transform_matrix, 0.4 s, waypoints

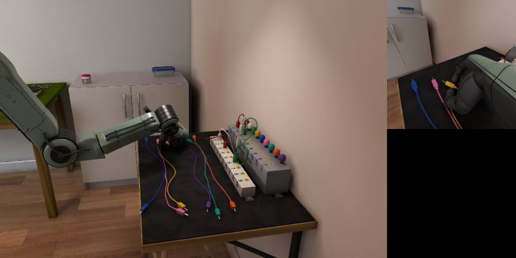R 621 241 -1, -28 41 -87, 83 56 0, 10, tips 22 36 129, 23 76 130, 8 53 89, -13 49 80. Base. Camera 443 -872 529, 24 90 -38, 97 -25 0
matrix: -0.487 0.828 -0.279 0.621 0.717 0.561 0.413 0.241 0.499 0.001 -0.867 -0.001; gripper: 0.010; thumb: 0.022 0.036 0.129; index: 0.023 0.076 0.130; middle: 0.008 0.053 0.089; ring: -0.013 0.049 0.080
base: 0.000 0.000 0.000

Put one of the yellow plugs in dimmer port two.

matrix: -0.486 0.828 -0.280 0.621 0.717 0.561 0.414 0.241 0.500 0.000 -0.866 -0.002; gripper: 0.003; thumb: 0.022 0.040 0.129; index: 0.025 0.070 0.131; ring: -0.013 0.049 0.079
